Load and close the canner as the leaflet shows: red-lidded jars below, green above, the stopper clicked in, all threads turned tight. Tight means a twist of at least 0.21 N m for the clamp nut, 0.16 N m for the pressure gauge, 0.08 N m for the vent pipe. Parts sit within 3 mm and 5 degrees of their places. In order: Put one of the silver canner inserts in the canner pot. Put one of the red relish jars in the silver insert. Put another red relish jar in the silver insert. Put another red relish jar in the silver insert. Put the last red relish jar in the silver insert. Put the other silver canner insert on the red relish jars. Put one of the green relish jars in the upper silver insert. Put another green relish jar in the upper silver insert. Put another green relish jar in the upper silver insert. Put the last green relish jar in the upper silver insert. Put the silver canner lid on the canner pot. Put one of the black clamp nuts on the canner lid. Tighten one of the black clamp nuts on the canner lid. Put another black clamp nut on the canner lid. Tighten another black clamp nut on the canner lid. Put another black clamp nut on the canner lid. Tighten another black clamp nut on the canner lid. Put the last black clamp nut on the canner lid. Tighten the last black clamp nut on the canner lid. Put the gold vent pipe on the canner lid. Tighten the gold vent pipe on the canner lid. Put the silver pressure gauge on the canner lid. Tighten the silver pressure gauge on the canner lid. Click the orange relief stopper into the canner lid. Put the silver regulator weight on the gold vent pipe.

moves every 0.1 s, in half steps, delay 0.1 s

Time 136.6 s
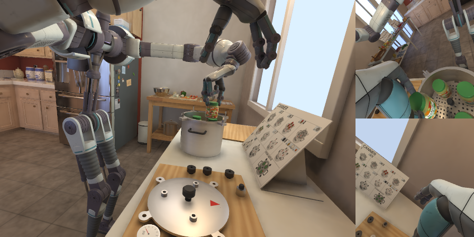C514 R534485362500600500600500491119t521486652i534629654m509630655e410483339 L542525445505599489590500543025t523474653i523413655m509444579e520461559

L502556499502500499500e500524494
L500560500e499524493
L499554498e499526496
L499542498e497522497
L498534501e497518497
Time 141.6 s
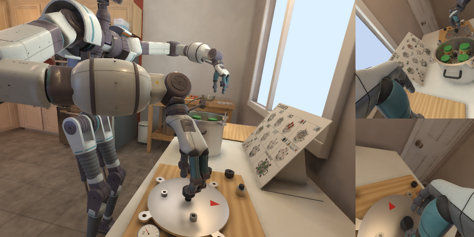C514 R514565354500600500533500406046t522525653i534591654m509591654e395508344 L569515531500600500455500589037t521481654i521403655m509445593e485442639

R504532502
R500526500500502500500
R499518498
R500510500
hold
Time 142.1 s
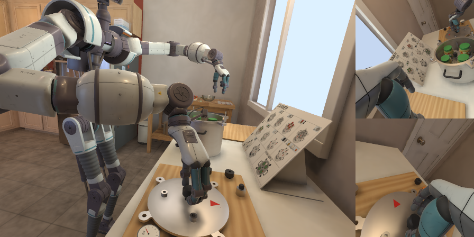C514 R515572354500600500532500405046t522525653i534591654m509591654e396510345 L569515531500600500455500589037t521481654i521403655m509445593e485442639

hold
hold
Rt500503500i500497500m500497500
Rt500505500i500496500m500495500
Ri500496500m500495500
Rt500504500i500496500m500495500
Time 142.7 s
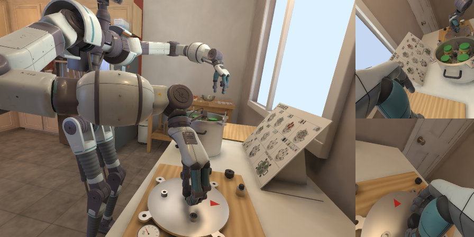C514 R515572354500600500532500405038t522529653i534587654m509587654e396511345 L569515531500600500455500589037t521481654i521403655m509445593e485442639

Rt500503500i500496500m500495500
Rt500504500i500496500m500495500
Rt500498500i500496500m500495500
Ri500496500m501500500
Ri500496500
Ri500496500
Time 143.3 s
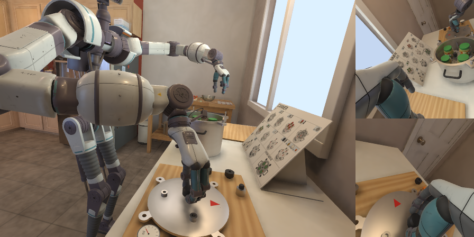C514 R515572354500600500532500405032t522528653i534581654m509582655e396510345 L569515531500600500455500589037t521481654i521403655m509445593e485442639

Ri500496500
R498500501t500502500i499500500m499499500
Rt501514497i499495498m499493497
Rt502526493i498489496m499488495
Rt502528492i498486496m499486495
Rt501521495i498489497m499489497
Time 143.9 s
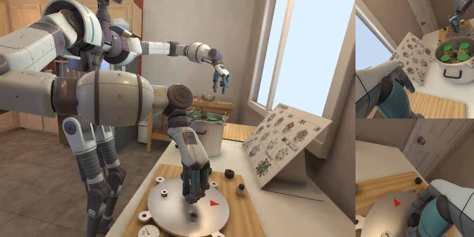C514 R515572354500600500532500405026t522532653i534578654m509581654e396511345 L569515531500600500455500589037t521481654i521403655m509445593e485442639

R500490500t501521495
R500476500m500489496e502484493
R500454500t502525493i498487496m500487495
R501430502499498498500t502528491i498486495m500486494
R502414514500488500500t503531489i498484494m499484493
R505412535501474502500
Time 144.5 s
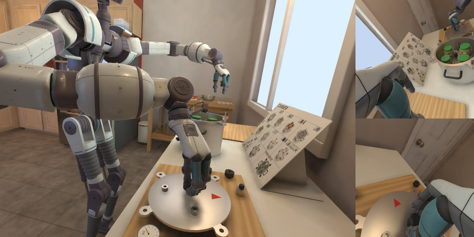C514 R515563354500600500534499406026t522533653i533578654m509581655e395505343 L570514531500600500455500589037t521481654i521403655m509445593e485442639

R510422549501460502500
R512438561500452500500
R511448563500448500500e493472488
R511450566503448500500e497472490
R513446565503448500500e498476491
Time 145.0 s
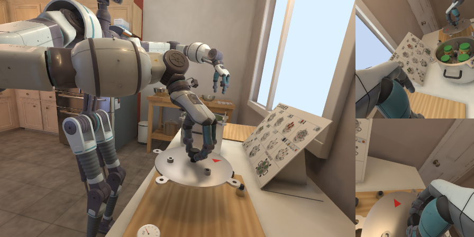C514 R519546369500600499569499427025t522533653i534578654m508581655e394498340 L570515531500600500455500589037t521481654i521403655m509445593e485442639

R511446566503446500500e500480494
R513448565503448500500e506482495
R514448567503448500500e509486495
R514448567503446500500e514488498
R514446567503446500500e521490500
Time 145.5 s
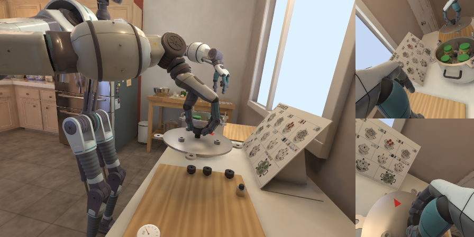C514 R522534387499600499595500469025t522533653i534577654m508581655e397495339 L570515531500600500455500589037t521481654i521403655m509445593e485442639

R514446567502448499500e528494502
R511450566503448500500e532498504
R513452565503448500500e538500508
R516456565503448500500e543504511
R514470567503448500500e547510515
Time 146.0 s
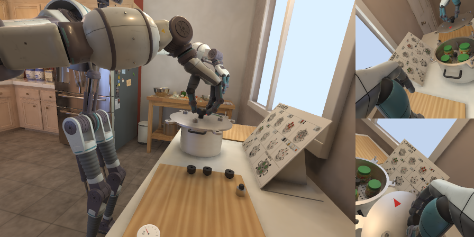C514 R526522405500600499598500518025t522533653i534577654m508581655e406494341 L570514531500600500455500589037t521481654i521403655m509445593e485442639

R514480567503446500500e549512519
R514484567503446500500e554514520
R514488567501448502500e559516524
R514490567501448502500e563518528
R514488567502448499500e564514533
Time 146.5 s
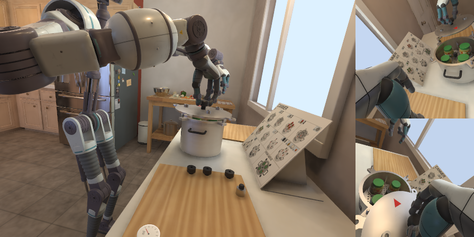C514 R529519422500600499578501563025t522533653i534578654m508581655e421499347 L570515531500600500455500589037t521481654i521403655m509445593e485442639

R513488565500448500500e566512536
R513490565501448502500e572512542
R513488565501448502500e574510545
R513488565500448500500e574506548
R513490565500448500500e575504552
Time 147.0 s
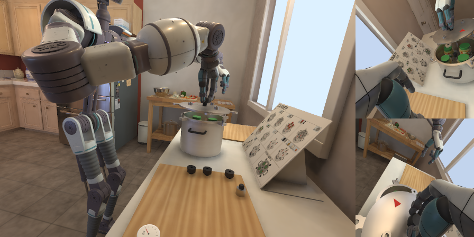C514 R533518440500600500538500592025t522533653i534577654m508581655e440502358 L570515531500600500455500589037t521481654i521403655m509445593e485442639

R513488565500448500500e575500555
R512490561500452500500e570496556
R511490553498458501500e562494552
R508500543498466501500e546498542
R503514529500478500500t502530490e527506529
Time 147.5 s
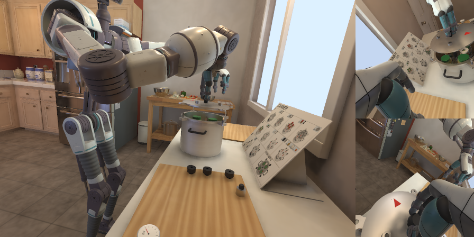C514 R537517456500600500494500600025t522533653i534577654m508581655e457502372 L570515531500600500455500589037t521481654i521403655m509445593e485442639

R502522514500488500500e510510515
R500518506e501508504
R498508501e497504500
R497500500e499500498
Re499498498
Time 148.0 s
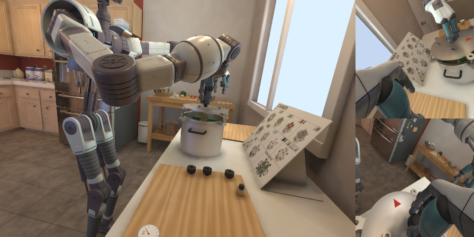C514 R537523459500600500486500599025t521533653i534577654m508581655e458505374 L570515531500600500455500589037t521481654i521403655m509445593e485442639

hold
hold
R496498501500502497500
R493500501502502496500
R493502501502502496500
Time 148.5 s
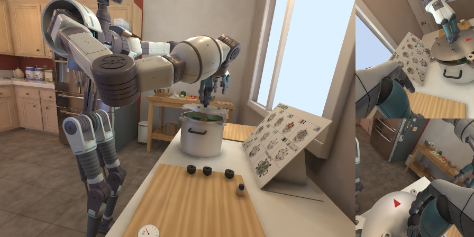C514 R537524459501600500487500599025t521533653i534577654m508581655e457506374 L570515531500600500455500589037t521481654i521403655m509445593e485442639

R494500502502500496500
hold
R498494501
hold
hold
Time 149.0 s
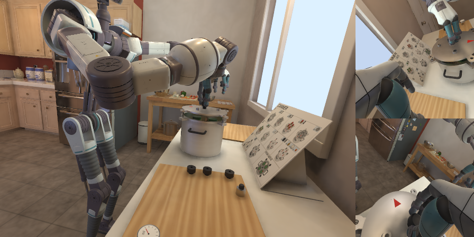C514 R536525460503600501487499599025t521533653i534577654m508581655e456507373 L570515531500600500455500589037t521481654i521403655m509445593e485442639

hold
hold
hold
Rm500483492
R497490500
hold
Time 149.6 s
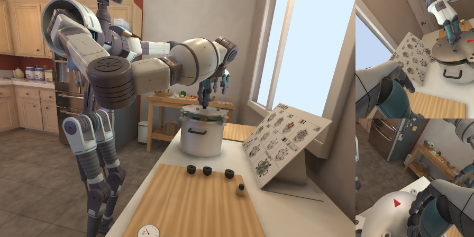C514 R536525460503600501487499599025t521533653i534577654m509581655e456506373 L570515531500600500455500589037t521481654i521403655m509445593e485442639

R498492501
hold
R498496501499502498500
R498498501500504497500
R498500501500502497500
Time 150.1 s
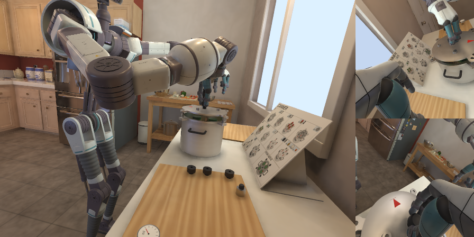C514 R536526460504600501488499599025t521533653i534577654m509581655e455507373 L570515531500600500455500589037t521481654i521403655m509445593e485442639

R498500501
R498502501
R498506501
R499510498
R499512498
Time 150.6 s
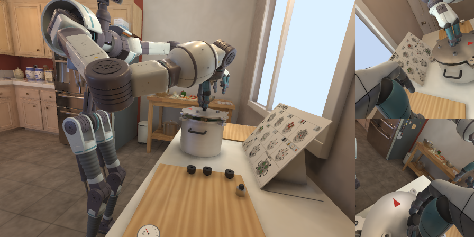C514 R536529460504600501488499599025t521533653i534577654m509581655e454508373 L570515531500600500455500589037t521481654i521403655m509445593e485442639

R497512500
R498508501
R498504501
hold
hold
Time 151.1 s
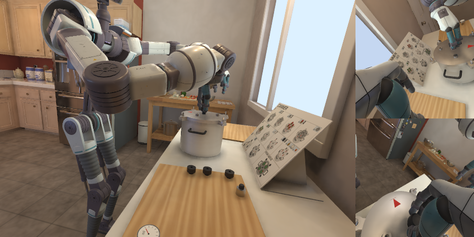C514 R536532460504600501488499599025t521533653i534577654m509581654e453510373 L569515531500600500455500589037t521481654i521403655m509445593e485442639

hold
hold
R498502501t501516496i499493498m500491497
Rt500501500i500499500m500499500
Rt500499500i500501500m500501500
R500500500
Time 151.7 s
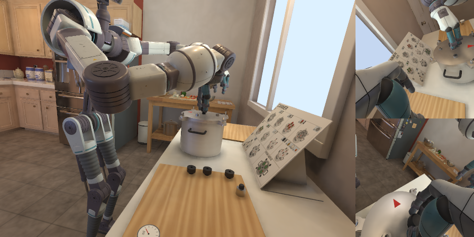C514 R536532460504600501488499599029t521530653i534578654m509581655e453510373 L569515531500600500455500589037t521481654i521403655m509445593e485442639

Rt500501500i500501500m500501500
R500494500t500500499i500502500m500501500
R500482500t500496500i500506500m500505500
R502468499t500493499i500511500m500510499
R500450497500502500500t500493500i500510500m500508499
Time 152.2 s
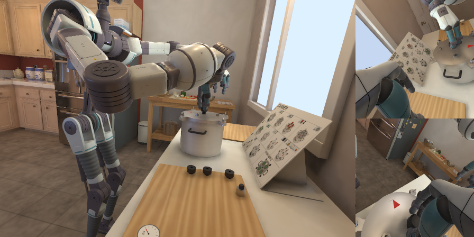C514 R536529460505600501488499599039t521526653i534584654m509587654e454509373 L569515531500600500455500589037t521481654i521403655m509445593e485442639

R500442487500504500500t500498500m500504500e507468486
R500456456500510500500
R498480423500518503500
R498502405501524504500i500501500
R500514401501524502500
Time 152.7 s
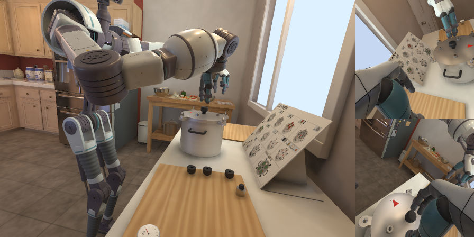C514 R536521445503600501501499600046t521524653i534591654m509591654e448503365 L569515531500600500455500589037t521481654i521403655m509445593e485442639

R500522401501524502500
R500526403500524503500
R498534408498524501500
R498544410498522501500e442498465
R499554415498520501500e447500471
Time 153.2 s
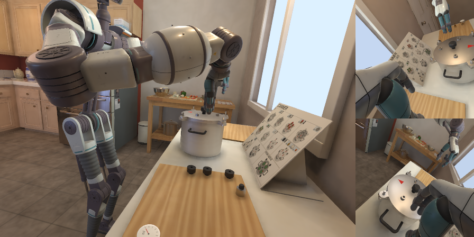C514 R535529419501600501523499597046t521524653i534591654m509591654e432504354 L569515531500600500455500589037t521481654i521403655m509445593e485442639

R500562422498518501500e451506479
R500572432500516500500e456512485
R501580439500516500500
R499586449498514501500
R499586459497510500500
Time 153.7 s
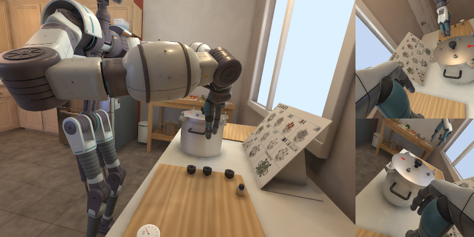C514 R535550401500600501538500592046t521524653i534591654m509591654e421507351 L569515531500600500455500589037t521481654i521403655m509445593e485442639

R500580466499508498500
R501570473500506500500
R500558482500504500500
R499548493
R500536497499502498500
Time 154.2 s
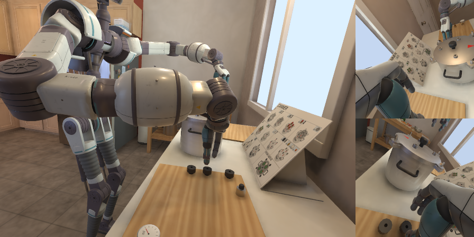C514 R535568394500600501542500591046t521524653i534591654m509591654e418513352 L569515531500600500455500589037t521481654i521403655m509445593e485442639

R500524500
hold
R500504500
hold
hold
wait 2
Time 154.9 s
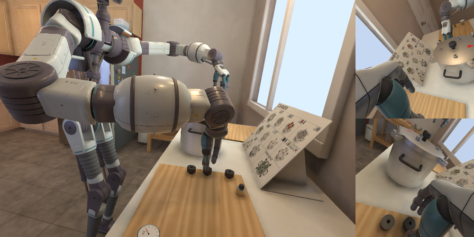C514 R535571394500600500543500590046t521524653i534591654m509591654e417514353 L569515531500600500455500589037t521481654i521403655m509445593e485442639

hold
R502500499
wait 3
R497510500t500503500i500498500m500497500
R494520500i499499500m500498500
R494524500t501513498i499494499m499494498
R499520498t500501500i500499500m500499500e500500500
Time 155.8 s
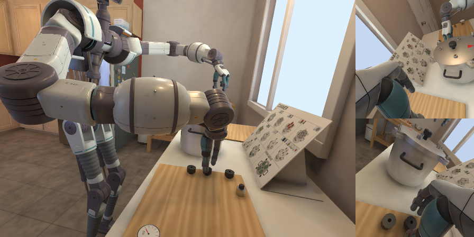C514 R535574394500600500543500590042t521527653i534590654m509589654e417516353 L569515531500600500455500589037t521481654i521403655m509445593e485442639

R500518500t500504499i500498500m500497499
R500514500t500495501i500501501m500502501
Rt500497501
hold
hold
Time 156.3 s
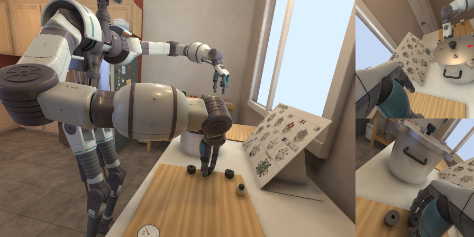C514 R535578394500600500543500590039t521528653i533588655m509588654e417516353 L569515531500600500455500589037t521481654i521403655m509445593e485442639

Rt500503500i500497500m500497500
Rt500505500i500495500m500495500
Ri500495500
Rt500504500i500495500m500495500
Rt500503500i500495500m500495500
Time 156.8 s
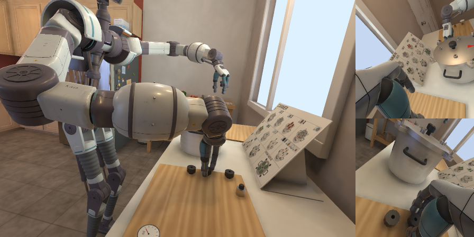C514 R535578394500600500543500590030t522532653i533583655m509584654e417516353 L569515531500600500455500589037t521481654i521403655m509445593e485442639

Rt500503500i500495500m500495500
Rt500499500i500495500m501500500
Rt500502499i500499499m500499499
Rt501510498i500497499m500496499
Rt501514497i499496498m499494498
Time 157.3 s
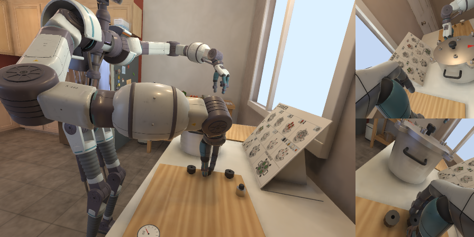C514 R535578394500600500543500590026t521533653i534579654m509581654e417516353 L569515531500600500455500589037t521481654i521403655m509445593e485442639

R500492500t501512497
R501476502i499494499m500494498
R498456504500498500500
R493440511500496500500
R488426523500492500500i499494498
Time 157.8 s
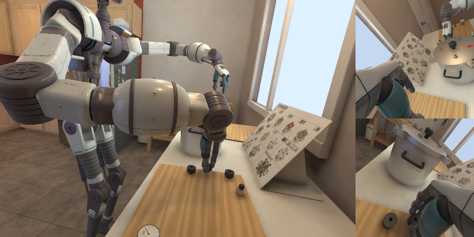C514 R534571394500600500542500591023t522535653i534579655m509580654e416513352 L569515531500600500455500589037t521481654i521403655m509445593e485442639

R481418539500488500500
R476414546500486503500t501512497m499493497
R473412549500484503500t501514497i499494498
R473412554501482502500t501516496i499493498m499492497e515472493
R471416558501480502500t501517496i499492498
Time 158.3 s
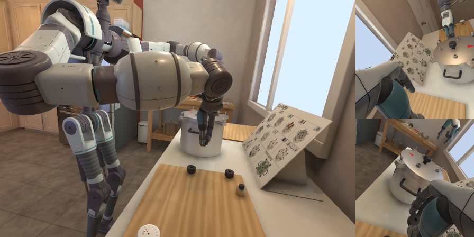C514 R529548406501600499531500595023t522535653i533578654m509580654e418506349 L569515531500600500455500589037t521481654i521403655m509445593e485442639

R467422564501478502500m500492497
R464432572501476502500
R461438577501474502500
R459446582501474502500
R459458582500474503500
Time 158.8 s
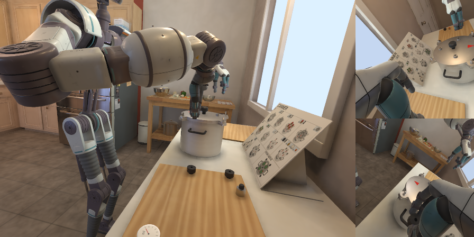C514 R519529425501600500509500600022t521536653i534578654m509580654e425503351 L569515531500600500455500589037t521481654i521403655m509445593e485442639

R461474577500474503500
R469494563501478502500
R478516542503486503500e513510510
R488526523503492503500t502513496i499494498m500493497
R495526509t501512497i499495498m500494498
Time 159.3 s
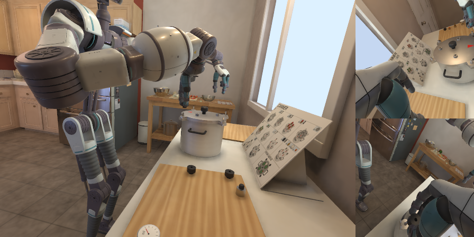C514 R510526441500600499491501600022t521536653i534578654m509580654e431505354 L569515531500600500455500589037t521481654i521403655m509445593e485442639

R498516501t501511497
R499508498i499495499 L500500500
hold
hold
R504504502502500499500
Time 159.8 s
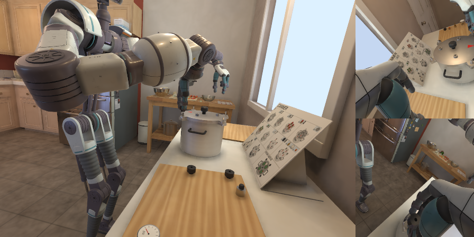C514 R510529442500600500490500599023t521535653i533578655m509580654e430506354 L569515531500600500455500589037t521481654i521403655m509445593e485442639

R504508502502500496500
R501508502
R500508500502500499500
R500512500
R500516500
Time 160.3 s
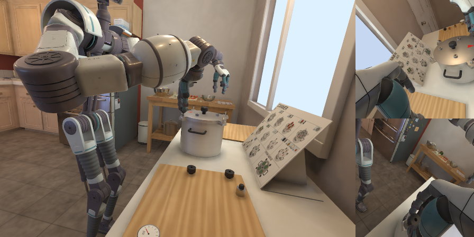C514 R511531442501600501490499599023t521535653i533578655m509580654e429508354 L569515531500600500455500589037t521481654i521403655m509445593e485442639

R501516502
R501514502
R500508500
Rt501513497i499494498m499493498
Rt502515496i499493498
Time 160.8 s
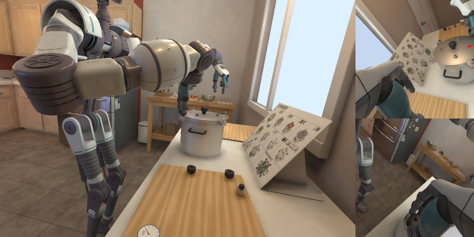C514 R510534442501600501490499599023t522535653i533578655m509580654e428509355 L569515531500600500455500589037t521481654i521403655m509445593e485442639

Rt502517496m500492497
R503504500500504500500i499493498m500492497
R503504500498516501500
R504504502497532503500
R504504502497552503500
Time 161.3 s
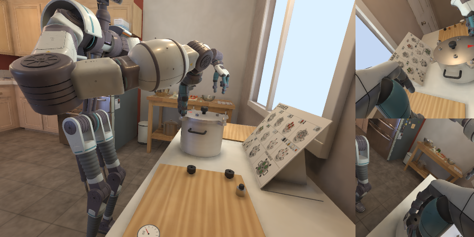C514 R511534442500600500502500600023t522535653i534578654m509579654e426508353 L569515531500600500455500589037t521481654i521403655m509445593e485442639

R503504500498568501500
R503504500499578498500
R503506500500584497500
R502506499500586497500
R502506499499586498500
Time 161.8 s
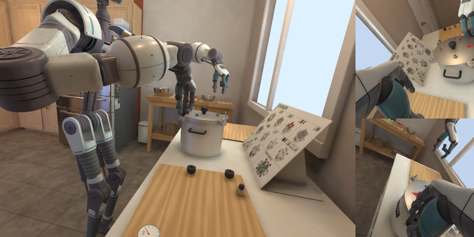C514 R511534442499600500568501574022t522535653i534577654m509579654e414507348 L569515531500600500455500589037t521481654i521403655m509445593e485442639

R503506500499586498500
R503506500499588498500
R503506500499592498500
R502506499497598497500
R503506500496606498500
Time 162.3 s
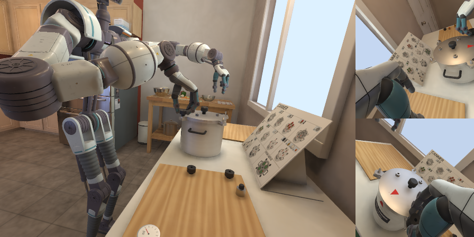C514 R511534442500600501600500498022t522535653i534577654m509579654e418515354 L569515531500600500455500589037t521481654i521403655m509445593e485442639

R503506500494602500500
R503504500494572500500
R503504500496542501500e544502528
R502504499497528500500e542446491
R502504499497526500500e548404467
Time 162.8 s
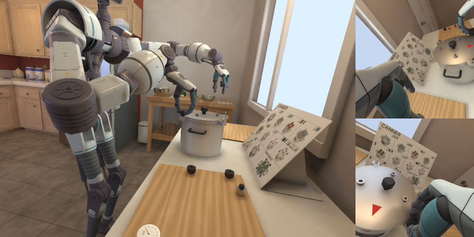C514 R511534443501600501581500442022t521535653i533577654m509579654e434520364 L569514531500600500455500589037t521481654i521403655m509445593e485442639

R500506497498526501500e551390468
R502504496500526503500e549392474
R502504496500526503500e545398486
R499504496498526501500e542406494
R499504496498530501500e544408502
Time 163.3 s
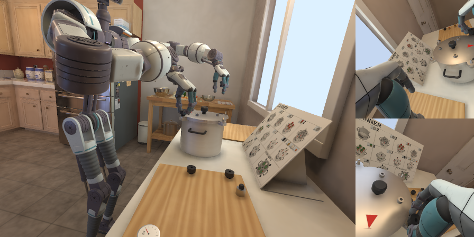C514 R511534443501600500565499424022t521535653i533577654m509579654e447492359 L570514531500600500455500589037t521481654i521403655m509445593e485442639

R500506494501536502500e550402510
R500504494501542502500e551400517
R500504494498544501500e550412526
R500504494497544503500e546424530
R500504494498546501500e539438530
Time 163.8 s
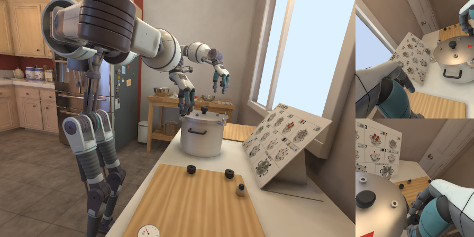C514 R511534443501600500533500406022t522535653i533577654m509579654e460468364 L569515531500600500455500589037t521481654i521403655m509445593e485442639

R500504494498546501500e533450530
R500504494498542501500e529460528
R500504494498528501500
hold
hold
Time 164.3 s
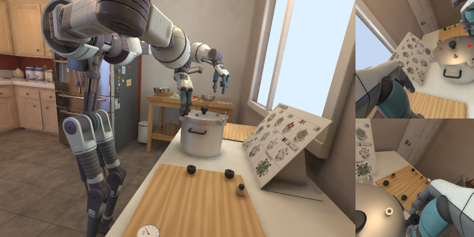C514 R511534443501600500505500400022t522535653i533576654m509578654e465460369 L569515532500600500455500589037t521481654i521403655m509445593e485442639

hold
R499502498498496501500t501513497i499496499m500495498e503484503
R498500501498492501500t500505499i500499500m500498500e504474505
R498502501500490500500t500499500i500500499m500501500e500480500
R498502501500486500500i500500499
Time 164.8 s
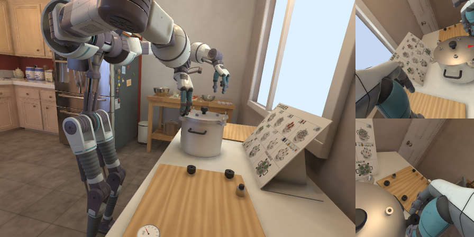C514 R511534443500600500510500400024t522534653i534578654m509579654e466456369 L570515531500600500455500589037t521481654i521403655m509445593e485442639

R500502500501480502500t500499500i500501500
R500500500501472502500t499499500m500501500
R499500498503458500500t499497500i500502500m500503500
R499500498506440500500t499496500i500504500m500505500e457480461
R499502498508418504500
